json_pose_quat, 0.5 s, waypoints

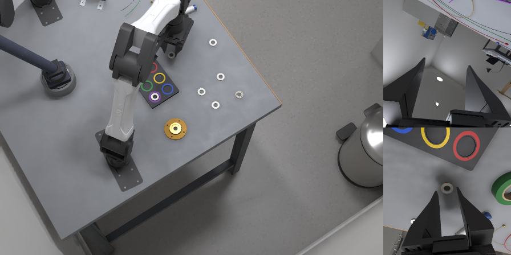R 342 -73 30, 2 0 -100, -67 74 -1, 34. L 280 324 109, 93 -29 -22, 22 93 -30, 75. Camera 34 -789 1574, 16 29 -95, 89 -45 1
{"right": {"position": [0.342, -0.073, 0.030], "rotation": [0.010, -0.358, 0.934, -0.002], "gripper": 0.034}, "left": {"position": [0.280, 0.324, 0.109], "rotation": [0.594, -0.003, 0.782, -0.188], "gripper": 0.075}}

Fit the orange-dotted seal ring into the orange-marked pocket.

{"right": {"position": [0.344, -0.070, 0.014], "rotation": [0.020, -0.359, 0.933, 0.002]}}
